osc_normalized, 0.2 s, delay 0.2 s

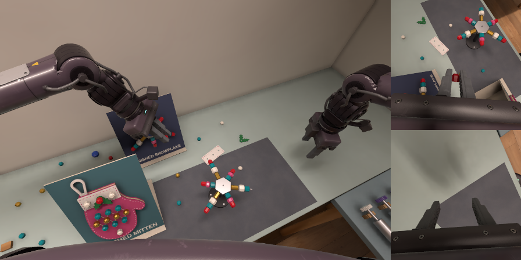R 479 -382 931, 0 0 -100, -100 8 0, 60. L 445 101 1029, -7 -55 -83, -99 12 0, 13. Base. Head 2 54. Camera 129 1 1507, 58 2 -82, 3 -100 0

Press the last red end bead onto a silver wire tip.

[-0.001, -0.002, 0.000, 0.000, 0.000, 0.000, -0.09, -0.103, -0.332, -0.074, 0.032, -0.012, -0.012, 1.00, 0.000, 0.000, 0.000, 0.000, 0.000]
